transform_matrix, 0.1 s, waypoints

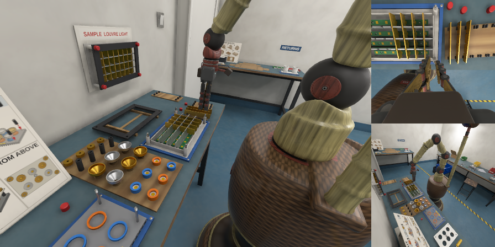R 414 -139 104, 0 2 -100, 20 -98 -2, 13. Base. Camera 149 530 412, 41 -76 -50, -86 -50 7
matrix: 0.980 0.201 0.003 0.414 0.201 -0.979 0.016 -0.139 0.006 -0.015 -1.000 0.104; gripper: 0.013
base: 0.000 0.000 0.000

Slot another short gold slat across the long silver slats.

matrix: 0.987 0.162 0.000 0.421 0.162 -0.987 0.004 -0.192 0.001 -0.004 -1.000 0.104
base: 0.001 0.000 0.000
